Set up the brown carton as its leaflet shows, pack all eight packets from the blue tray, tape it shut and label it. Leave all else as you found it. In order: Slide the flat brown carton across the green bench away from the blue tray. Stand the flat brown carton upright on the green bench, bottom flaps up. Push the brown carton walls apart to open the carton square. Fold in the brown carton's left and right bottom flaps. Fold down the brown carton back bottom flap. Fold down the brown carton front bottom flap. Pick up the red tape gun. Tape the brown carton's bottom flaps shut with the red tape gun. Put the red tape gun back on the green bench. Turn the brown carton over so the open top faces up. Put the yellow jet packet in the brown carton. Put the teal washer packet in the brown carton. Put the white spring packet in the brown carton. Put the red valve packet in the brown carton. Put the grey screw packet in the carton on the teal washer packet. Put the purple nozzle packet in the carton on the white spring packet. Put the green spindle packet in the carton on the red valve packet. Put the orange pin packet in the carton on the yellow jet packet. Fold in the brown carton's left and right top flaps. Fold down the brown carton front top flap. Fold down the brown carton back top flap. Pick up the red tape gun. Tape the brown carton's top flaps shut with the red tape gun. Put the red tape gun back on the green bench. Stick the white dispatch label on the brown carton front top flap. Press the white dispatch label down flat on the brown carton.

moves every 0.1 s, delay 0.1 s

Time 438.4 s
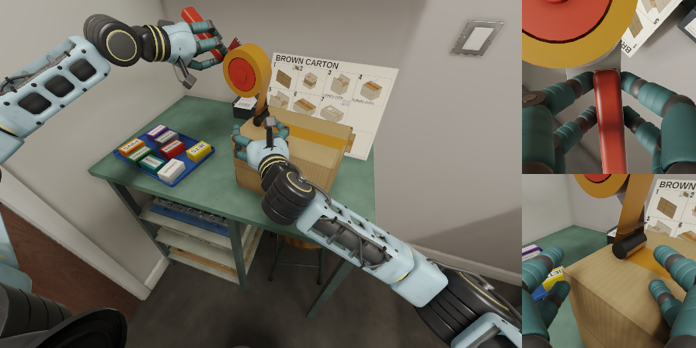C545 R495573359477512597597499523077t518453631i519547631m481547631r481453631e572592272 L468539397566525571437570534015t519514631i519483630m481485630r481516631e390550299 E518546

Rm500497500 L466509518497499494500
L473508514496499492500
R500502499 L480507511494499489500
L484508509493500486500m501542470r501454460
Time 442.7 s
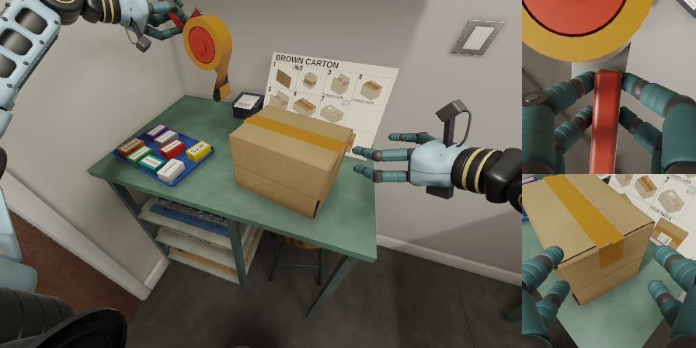C545 R555566332461547579590500544077t518453631i519547631m481546631r481453631e620569232 L448525407566525571437571533015t518515631i519484630m481482631r481513630e393546302 E518546

hold
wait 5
R501487498
R501474497
R501464498
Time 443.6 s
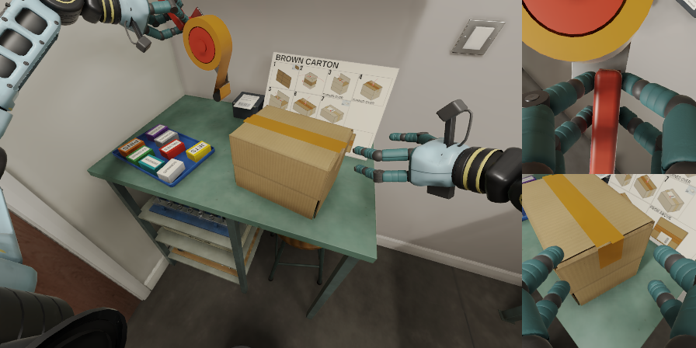C545 R555565332461547579590500544077t518453631i519547631m481546631r481453631e620569233 L448525407566525571437571533015t518515631i519484630m481482631r481513630e393546302 E518546

R500464498 Lt501469483i499543466m500547463
R500474498
hold
hold
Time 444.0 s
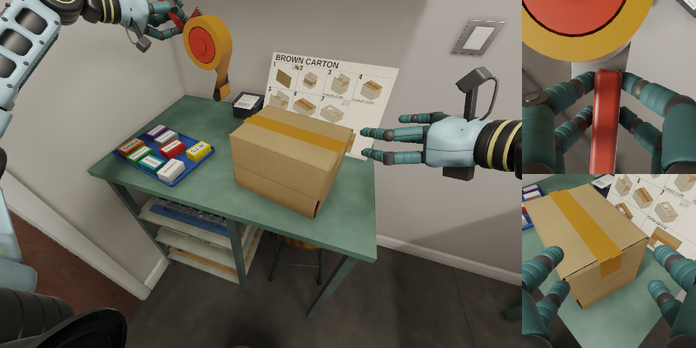C545 R555555332461547579590500544077t518453631i519547631m481546631r481453631e619566237 L448525407566525571437571533015t518515631i519484630m481483631r481513630e393546302 E518546

hold
hold
hold
B502506496
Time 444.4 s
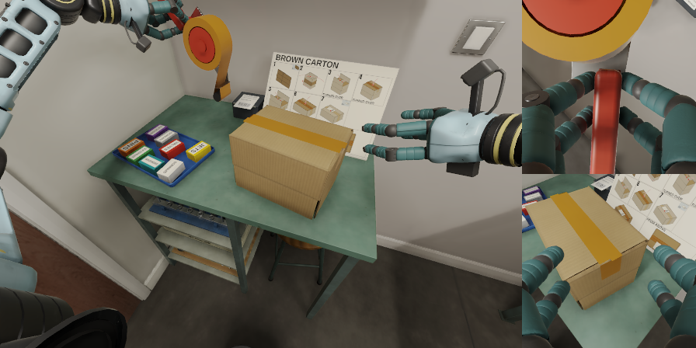C545 R555554332461547579590500544077t518453631i519547631m481546631r481453631e619566237 L448525407566525571437571533015t518515631i519484630m481483631r481513630e393546302 E518546

B505515488
B509527479
L496501502500500499500 B513537472
B516546465
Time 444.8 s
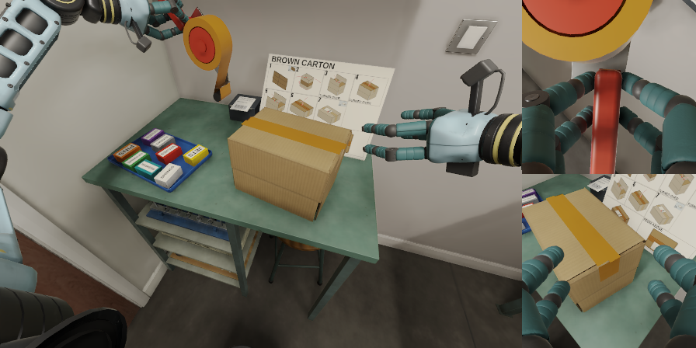C545 R555554332461546579590500544077t518453631i519547631m481546631r481453631e618566238 L448524407566525571437570534015t518515631i519484630m481483631r481513630e392546303 E518546

B519553459
R499499499 Li499543466r499459468 B522559454
B524562451
B524564449
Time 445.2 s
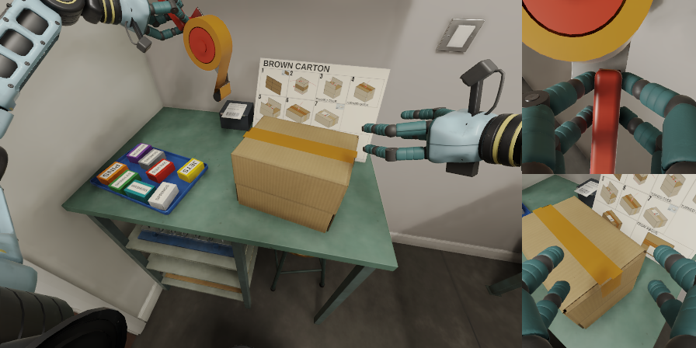C545 R555554332461547579590500544077t518453631i519547631m481546631r481453631e619566237 L448525408566524571437570534015t518515631i519484630m481483631r481513630e393546303 E518546

B524564450
B523562452
B521558455
B519551459
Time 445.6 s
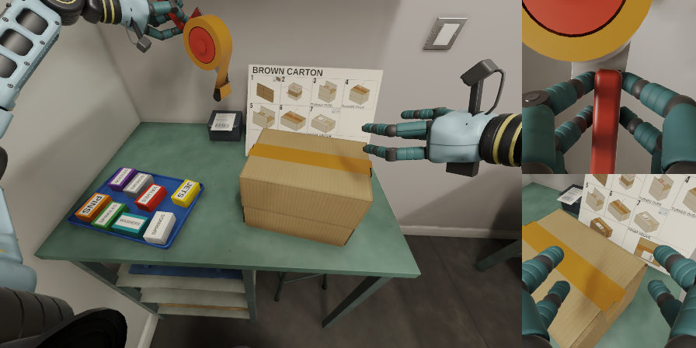C545 R555554332461547579590500544077t518453631i519547631m481546631r481453631e620566236 L448525407566524571437570534015t518515631i519484630m481483631r481513630e394546302 E518546

L503497496500500499500 B516544465
B512535473
B508525481
B505513490
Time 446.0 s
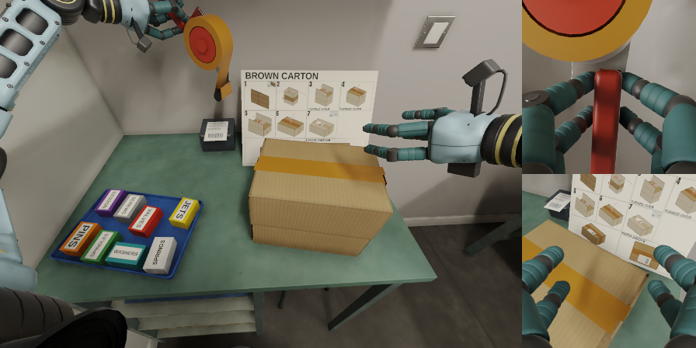C545 R555554331461547579590500544077t518453631i519547631m481546631r481453631e620566235 L449525407566524571438571534015t518515631i519484630m481483631r481513630e394546301 E518546

hold
hold
hold
hold
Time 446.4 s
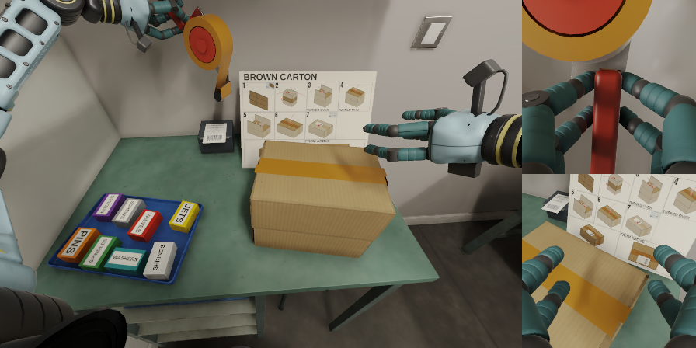C545 R555554332461546579590500544077t518453631i519547631m481546631r481453631e619566237 L448525407566524571437570534015t518515631i519484630m481483631r481513630e393546302 E518546

hold
hold
hold
hold
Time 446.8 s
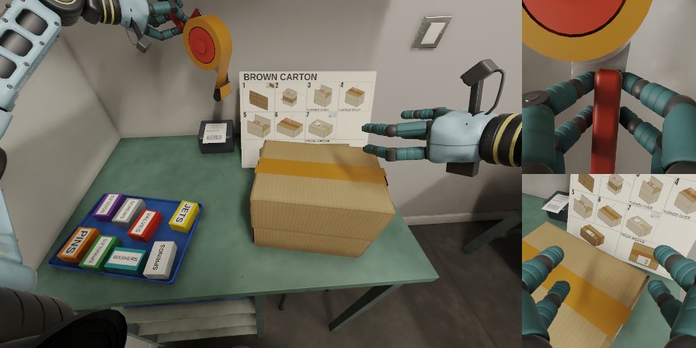C545 R555554332461547579590500544077t518453631i519547631m481546631r481453631e619566237 L448525407566524571438571534015t518515631i519484630m481483631r481513630e393546302 E518546

L500504497500504508500i499543465m499547462r499459468
L497511497500508518500
L495519496500512528500
L494524495500515534500
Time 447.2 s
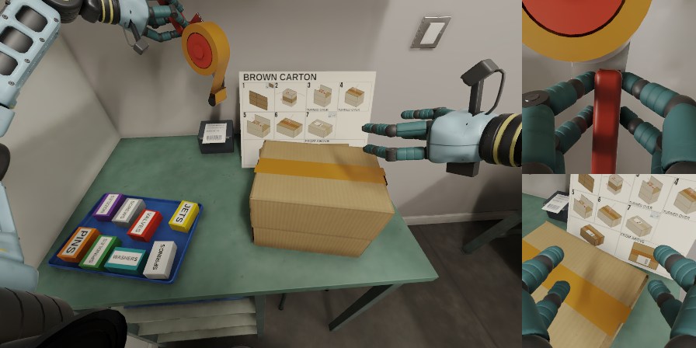C545 R555554332461547579590500544077t518453631i519547631m481546631r481453631e619566237 L447529407566534567430560539015t518515631i519484630m481483631r481514630e395545304 E518546

L494527494499517537500
L494529493499518538500
L493531492498519539500
L492534492498520539500
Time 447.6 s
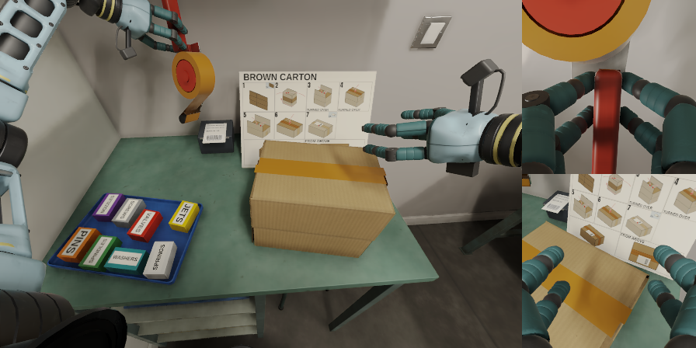C545 R555554332461547579590500544077t518453631i519547631m481546631r481453631e619566237 L445539405557561554420527554015t518515631i519484630m481483631r481514630e402541308 E518546

L491537491497522538500
L490540489496523537500e519491510
L489543487494524536500e518494509
L487545486493524536500e515497507
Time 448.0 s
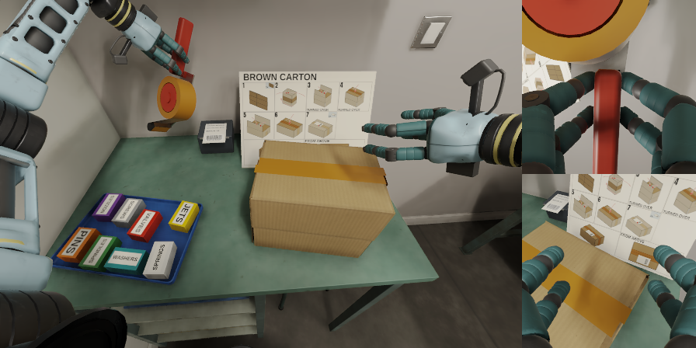C545 R555554332461547579590500544077t518453631i519547631m481546631r481453631e619566237 L441553402539583540431497573015t518515631i519484630m481483631r481514630e407539312 E518546

L484548485492525535500e513501507
L482550484490526534500
L478552483488526534500
L475553481486526533500
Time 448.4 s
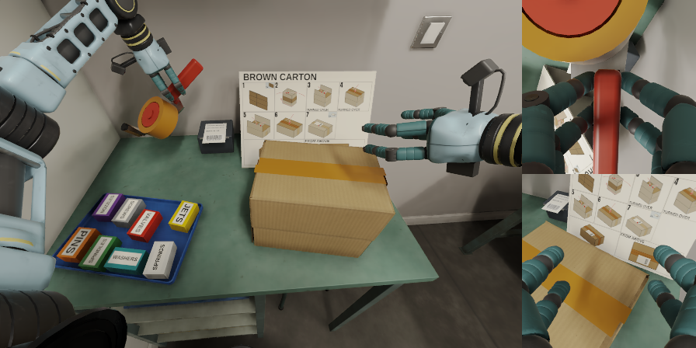C545 R555554332461547579590500544077t518453631i519547631m481546631r481453631e619566237 L435570398512596523459483590015t519514631i519484631m481483631r481514630e410540314 E518546

L472554480485526532500
L471555479484526531500
L471557480484524529500
L474559482486521526500
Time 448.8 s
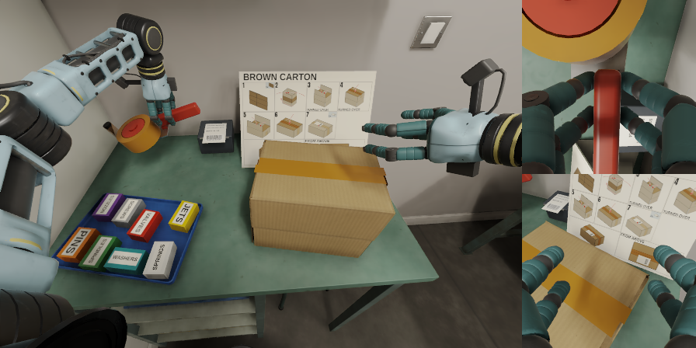C545 R555554332461547579590500544077t518453631i519547631m481546631r481453631e619566237 L425589392483598508492491599015t519514631i519484631m481483631r481514630e410545315 E518546

L482560487490515519500e502518502
L490559491494509512500e504519504
L497552495e506516504
L500543497
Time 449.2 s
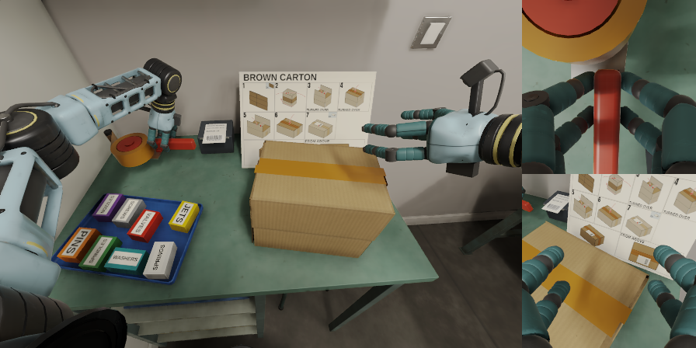C545 R555554332461547579590500544077t518453631i519547631m481546631r481453631e619566236 L419609388467594502507500600015t519514631i519484631m481484631r481514630e411551315 E518546

L501532498
L500524498
L500514498
hold
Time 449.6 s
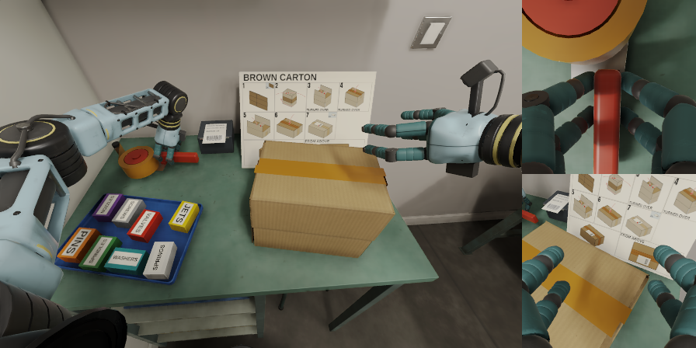C545 R555554332461547579590500544077t518453631i519547631m481546631r481453631e619566236 L419619388467594502507500600015t519514631i519484631m481483631r481514630e411555316 E518546

hold
hold
L500499498t500476489i499537476m499538475r499466479
Lt500492497i500514494m500515494r500487495
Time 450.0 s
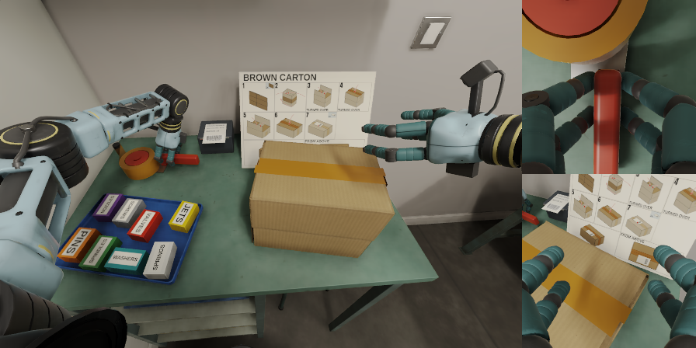C545 R555554332461547579590500544077t518453631i519547631m481546631r481453631e619566237 L419619388467594502507500600015t518515631i519484631m481483631r481514630e411555316 E518546

Lt500501500i500499500m500499500r500501500
Lt500503500i500497500m500497500r500503500
Lt500504500i500495500m500495500r500504500
Lt500516500i500484500m500485500r500516500
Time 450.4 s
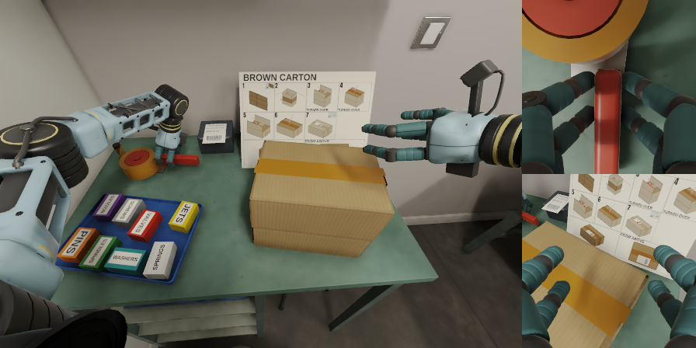C545 R555554332461547579590500544077t518453631i519547631m481546631r481453631e619566237 L419619388466594502507500600022t518518631i519480631m481480631r481518631e411555316 E518546

Lt500516500i500487500m500487500
Lt500510500i500492500m500491500r500511500
Lm500497500r500504500
Li500499500
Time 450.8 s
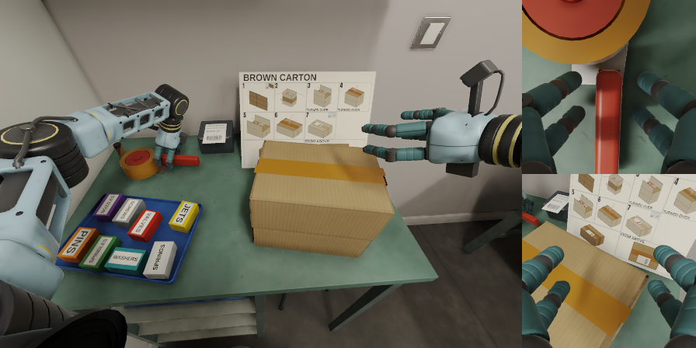C545 R555554332461547579590500544077t518453631i519547631m481546631r481453631e619566237 L419619388466594502507500600048t518533631i519468631m481468631r481532631e412555316 E518546

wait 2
L507483499
L513465498
L518445498
L518434497
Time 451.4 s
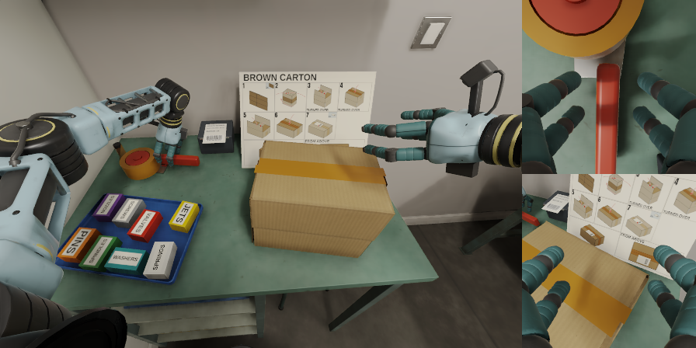C545 R555554332461547579590500544077t518453631i519547631m481546631r481453631e619566237 L422611388466594502507500600048t518532631i519468631m481468631r481532631e412552316 E518546

L516429497
L512432497500500501500e512474504
L508451498e512479504
L504473498
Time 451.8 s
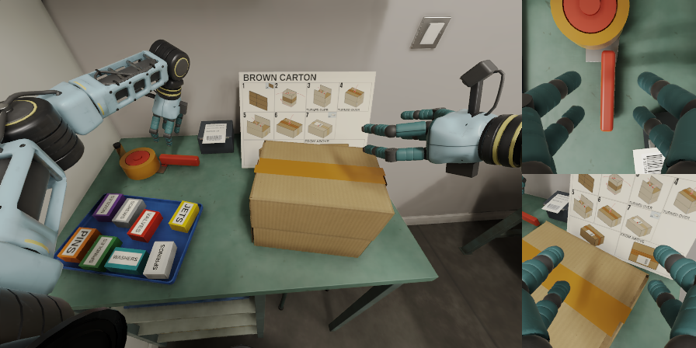C545 R555554332461547579590500544077t518453631i519547631m481546631r481453631e619566237 L427590388466594503507500600048t518532631i519468631m481468631r481532631e414544317 E518546

hold
Lt500495500i500505500m500505500r500495500
L499499499
Lt500495500i500505500m500505500r500495500
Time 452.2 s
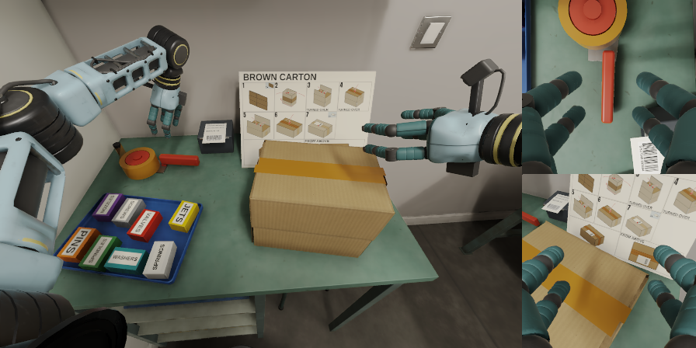C545 R555554332461547579590500544077t518453631i519547631m481546631r481453631e619566237 L427587388466594502507500600042t518529631i519471631m481471631r481529631e415543317 E518546

Lt500495500i500505500m500505500r500495500
Lt500498500i500502500m500502500r500498500
Lt500491498i500513497m500514497r500487497
Lt500498500i500503500m500502500r500498500
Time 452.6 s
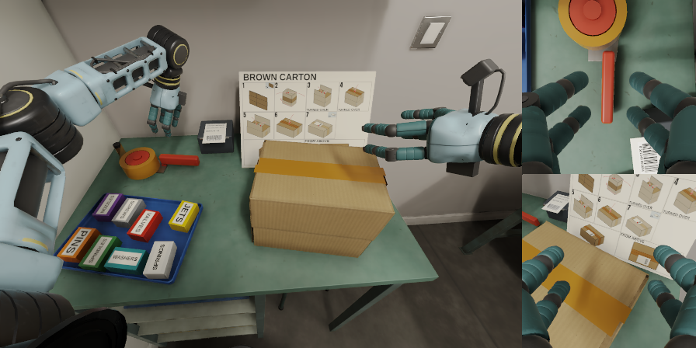C545 R555554332461547579590500544077t518453631i519547631m481546631r481453631e619566237 L427587388466594502507500600031t518524631i519476631m481477631r481523631e415543317 E518546

Lt500491497i500513496m500513496r500487496
Lt500502501i500497501m500496501r500503501
Lm500496501
hold
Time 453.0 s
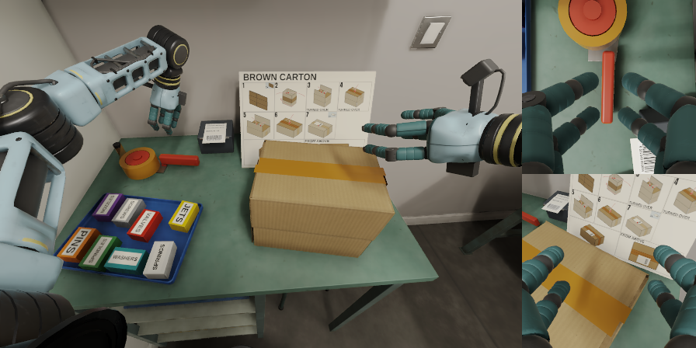C545 R555554332461547579590500544077t518453631i519547631m481546631r481453631e619566237 L427587388466594502507500600025t518521631i519480630m481480630r481520630e415543317 E518546

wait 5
L500500499
hold
hold
hold
B500499501
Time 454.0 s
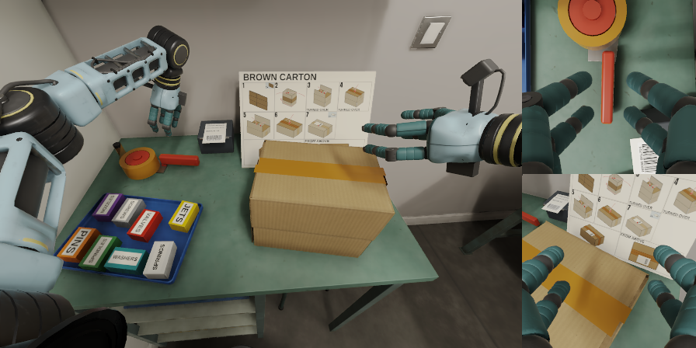C545 R555554332461547579590500544077t518453631i519547631m481546631r481453631e619566237 L427587388466594502507500600029t518523631i519478631m481477631r481522631e415543317 E518546

B501494509
B503483524
B506471542
B508461556
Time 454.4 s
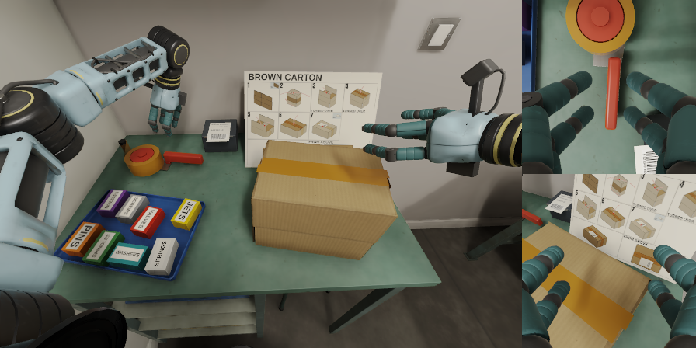C545 R555554332461547579590499544077t518453631i519547631m481546631r481453631e621566236 L427588388466594502507500600029t518523631i519478631m481477631r481522631e416543317 E518546

B510454565
B511450570
B511451571
B510455566
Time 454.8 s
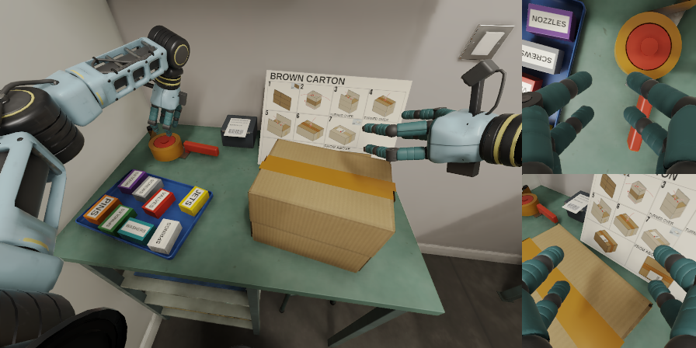C545 R555554332461546579590500544077t518453631i519547631m481546631r481453631e618566237 L427587388465594503507500600029t518523631i519478631m481477631r481522631e414543317 E518546

B508462555
B506472541
B503484524
L497500499
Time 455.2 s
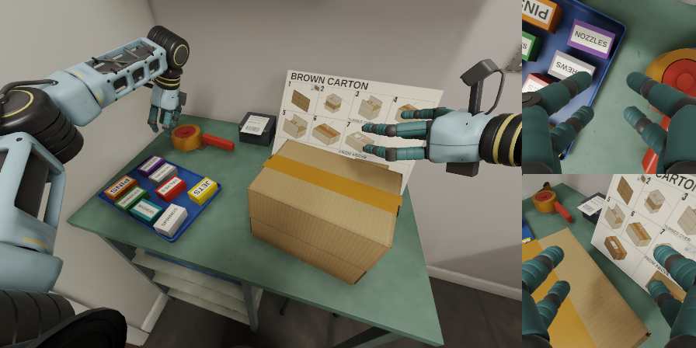C545 R555554332461546579590500544077t518453631i519547631m481546631r481453631e618566237 L426587388465594503507500600029t518523631i519478631m481477631r481522631e413543317 E518546

hold
hold
hold
hold
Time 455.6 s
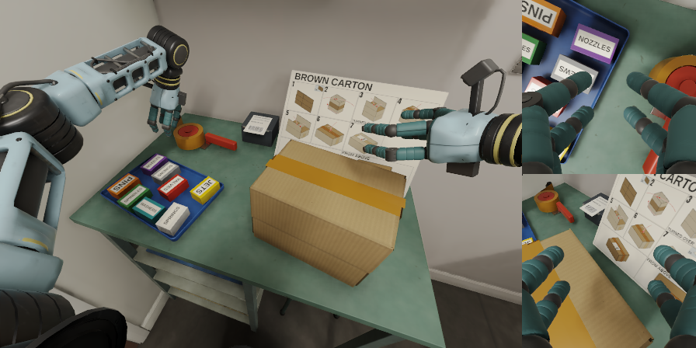C545 R555554332461547579590500544077t518453631i519547631m481546631r481453631e619566237 L427587388466594502507500600029t518523631i519478631m481477631r481522631e415543317 E518546

hold
hold
hold
R501491496501495497500t500504500i500495500m500495500r500505500 L507501494503492495500
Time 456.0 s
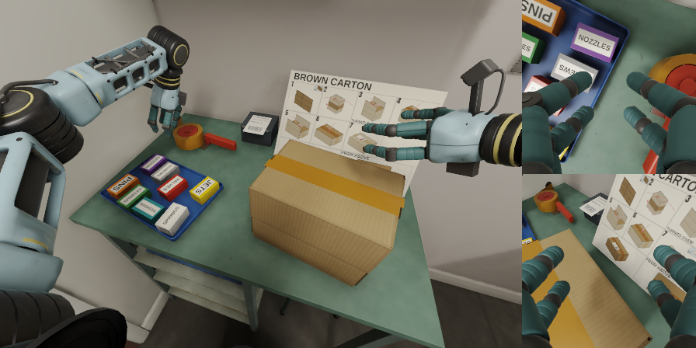C545 R555554332461547579590500544077t518453631i519547631m481546631r481453631e619566237 L427587388466594502507500600029t518523631i519478631m481477631r481522631e415543317 E518546

R503481494502490493500t500511500i500487500m500487500r500512500 L515502490505483490500
R506470491504484489500t500511500r500512500 L524504485508473485500
R507463488506480486500t500511500i500488500m500488500r500512500 L529504482508467481500
R508464486508477485500t500512500i500488500m500488500r500512500 L531505481507463479500
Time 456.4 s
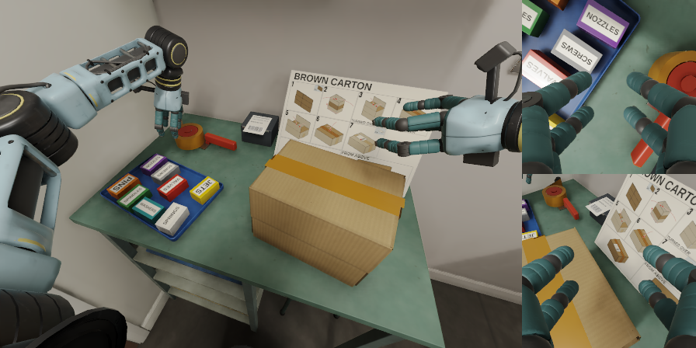C545 R556546330455548575582489557054t518465631i519535631m481534631r481465631e619563238 L433589385478597503482493598029t518523631i519477631m481477631r481522631e411544315 E518546

R508467485509476485500t500512500i500488500m500489500r500512500 L532505480505461478500
R508474485510475486500t500503499i500495499m500495499r500505499 L532505481502460479500
R508479486511475487500t500507498i500488497m500488497r500512497 L532505481499459479500e486505491
R509487486513474488500t500503500i500497500m500497500r500503500 L531506481496459479500
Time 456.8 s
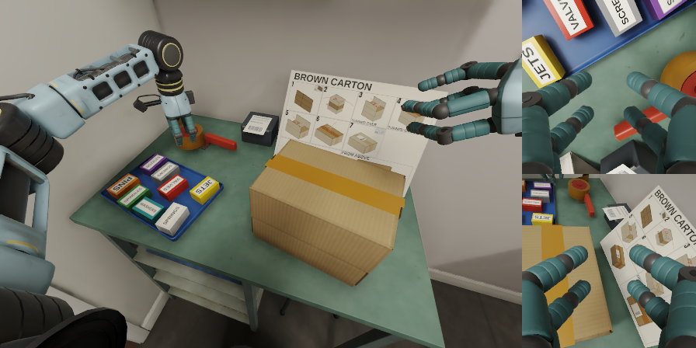C545 R559537325443549566560471574033t518474631i519524630m481524630r481476630e619561240 L444590379500600502441498581029t518523631i519477631m481477631r481522631e405547312 E518546

R509494486515475490500t500507498i500492498m500492498r500509498 L530505481494459479500
R509500485517475491500t500501501i500499501m500499501r500501501 L530505482491460480500
R509506485519476492500t500499501i500503501m500503501r500498501 L529505482489460481500
R509513485520477494500 L529506483487461482500
